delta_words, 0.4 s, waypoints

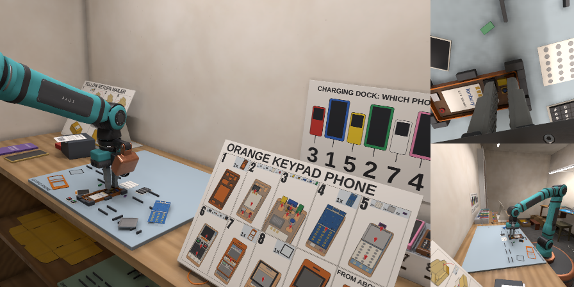R -310 457 1036, 0 100 0, 65 0 76, 14. Base. Camera 496, 1 28 96, 100 -5 0

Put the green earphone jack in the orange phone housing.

R left 2 up 2 near 3 tipaway 0 B500500500
